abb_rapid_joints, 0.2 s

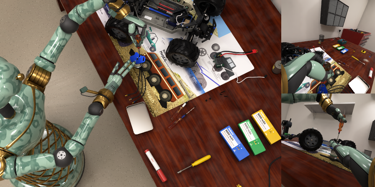R joints 88 -22 89 61 73 14 -130, 333 321 775, -21 69 -69, 58 66 48, 25, tips 46 87 63, 22 120 81, 3 129 86. L joints 147 70 73 54 -62 -87 37, 409 383 958, 25 -74 -62, -90 -42 13, 0, tips 13 -35 103, 14 -42 104, 6 -38 51. Torso joints 421. Camera 682 -334 2443, -13 34 -93, 95 31 -2
T_ROB_R: MoveAbsJ [87.5,-22.3,88.8,60.6,73.1,14.0,-130.3], vmax, fine, tool0;
T_ROB_R: g_MoveTo 24.9;
T_ROB_R: Set_thumb [46.3,87.3,62.6];
T_ROB_R: Set_index [22.4,120.4,81.4];
T_ROB_R: Set_middle [3.3,129.1,85.8];
T_ROB_L: MoveAbsJ [147.2,70.3,73.1,54.3,-62.4,-87.1,37.3], vmax, fine, tool0;
T_ROB_L: g_MoveTo 0.0;
T_ROB_L: Set_thumb [13.1,-34.9,103.1];
T_ROB_L: Set_index [14.3,-42.4,103.8];
T_ROB_L: Set_middle [5.6,-38.4,51.2];
Set_torso [421.0];

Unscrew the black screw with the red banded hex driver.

T_ROB_R: MoveAbsJ [87.5,-22.5,88.6,60.1,74.3,14.0,-131.1], vmax, fine, tool0;
T_ROB_R: g_MoveTo 23.7;
T_ROB_R: Set_thumb [46.4,87.2,62.6];
T_ROB_R: Set_index [22.5,120.4,81.5];
T_ROB_R: Set_middle [1.7,126.7,88.6];
T_ROB_L: MoveAbsJ [151.8,75.2,71.0,67.8,-71.4,-82.3,52.2], vmax, fine, tool0;
T_ROB_L: Set_thumb [17.1,-64.5,85.6];
T_ROB_L: Set_index [19.3,-18.4,89.3];
T_ROB_L: Set_middle [5.5,-37.9,52.8];
